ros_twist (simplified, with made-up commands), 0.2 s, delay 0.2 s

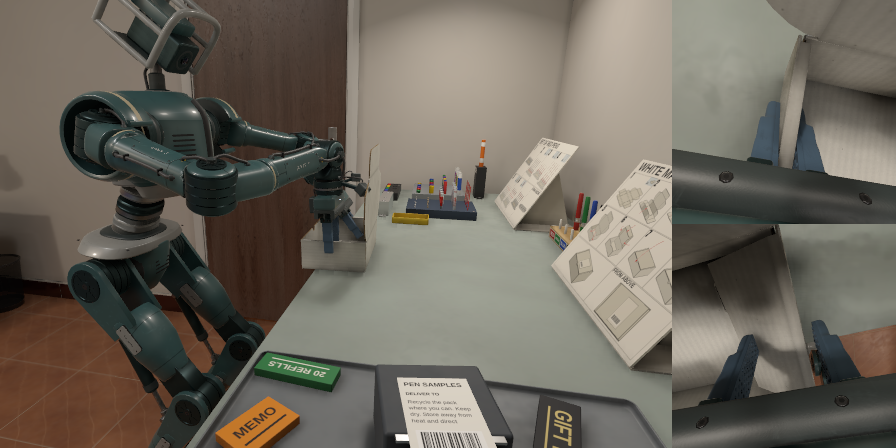R 488 -57 860, 6 -1 -100, 0 -100 1, 51. L 516 155 829, 60 1 -80, 0 -100 -2, 9. Base. Camera 699 -957 1165, -21 94 -27, 98 22 1

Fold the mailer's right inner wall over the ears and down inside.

right_twist: {linear: {x: 0.000, y: -0.013, z: -0.036}, angular: {x: 0.00, y: 0.05, z: 0.01}}
right_gripper: {position: 0.032}
left_twist: {linear: {x: 0.000, y: 0.000, z: 0.000}, angular: {x: 0.00, y: 0.00, z: 0.00}}
left_gripper: {position: 0.000}
cmd_vel: {linear: {x: 0.000, y: 0.000}, angular: {z: 0.00}}
